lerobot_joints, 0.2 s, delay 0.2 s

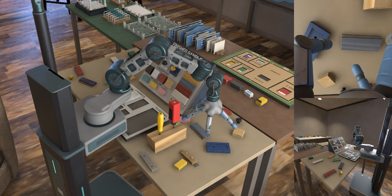R joints -9 73 42 78 0 60 -95, 426 -393 85, -1 1 -100, 86 52 0, 66, tips 0 -43 157, 124 0 138, 0 42 157, -124 0 138. Torso joints 576. Base. Camera -657 -1077 1137, 57 59 -58, 71 -70 -1
{"j1.pos": -8.5, "j2.pos": 72.6, "j3.pos": 41.7, "j4.pos": 78.5, "j5.pos": 0.2, "j6.pos": 60.4, "j7.pos": -95.4, "grip.pos": 41, "thumb_x.pos": 0.0, "thumb_y.pos": -42.8, "thumb_z.pos": 157.1, "index_x.pos": 124.3, "index_y.pos": 0.0, "index_z.pos": 137.9, "middle_x.pos": 0.0, "middle_y.pos": 42.5, "middle_z.pos": 157.2, "ring_x.pos": -124.3, "ring_y.pos": 0.0, "ring_z.pos": 137.9, "t1.pos": 575.6, "forward.pos": 0.0, "left.pos": 0.0, "turn_left.pos": 0.0}

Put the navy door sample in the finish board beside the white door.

{"j1.pos": 3.6, "j2.pos": 65.8, "j3.pos": 53.1, "j4.pos": 65.4, "j5.pos": -0.2, "j6.pos": 61.9, "j7.pos": -110.2, "grip.pos": 41, "thumb_x.pos": 0.0, "thumb_y.pos": -43.0, "thumb_z.pos": 157.2, "index_x.pos": 124.4, "index_y.pos": 0.0, "index_z.pos": 138.1, "middle_x.pos": 0.0, "middle_y.pos": 42.8, "middle_z.pos": 157.1, "ring_x.pos": -124.6, "ring_y.pos": 0.0, "ring_z.pos": 138.4, "t1.pos": 575.6, "forward.pos": 0.1, "left.pos": 0.0, "turn_left.pos": 0.0}
